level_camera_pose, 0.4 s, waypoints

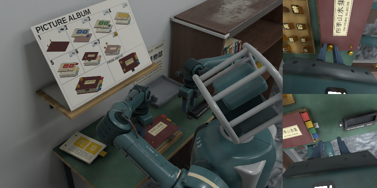R 213 852 1020, 1 100 0, 68 -1 74, 46. L -3 895 900, 0 100 -1, 57 0 -82, 21. Base. Camera 970, 0 61 79, 100 0 0
R553713505501600500568499574046 L499724475500600499557500418021 B500500500

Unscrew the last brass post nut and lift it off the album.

L499724475500600499522500402033
